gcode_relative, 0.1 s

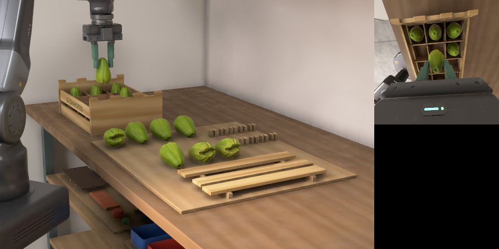R 626 49 168, 0 0 -100, 79 -61 0, 36. Camera -1004 -939 505, 88 38 -27, 40 -92 1

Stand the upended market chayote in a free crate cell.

G91 G1 X0.4 Y-0.2 Z-14.2 A0.0 B0.0 C0.0 S31.6
